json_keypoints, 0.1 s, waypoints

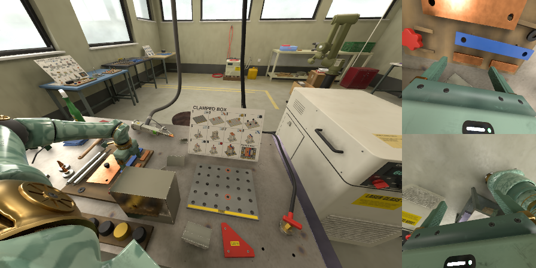R 266 -480 252, -1 0 -100, -91 42 1, 110. L 344 592 72, 0 0 -100, 92 39 0, 96. Base. Head 33 37. Camera 151 47 606, 67 44 -60, 55 -84 0
{"right": {"points": [267.7, -480.5, 372.0, 325.3, -507.5, 251.3, 207.4, -452.9, 252.7]}, "left": {"points": [343.9, 592.3, 191.7, 397.1, 614.9, 71.7, 290.2, 569.7, 71.8]}, "base": [0.0, 0.0, 0.000], "head": [0.580, 0.646]}

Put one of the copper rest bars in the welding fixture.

{"right": {"points": [268.1, -480.0, 371.7, 326.7, -506.8, 251.4, 208.1, -453.6, 252.0]}, "left": {"points": [342.8, 590.1, 151.2, 396.2, 612.4, 31.1, 288.8, 568.5, 31.3]}, "base": [-0.2, 0.3, -0.001]}
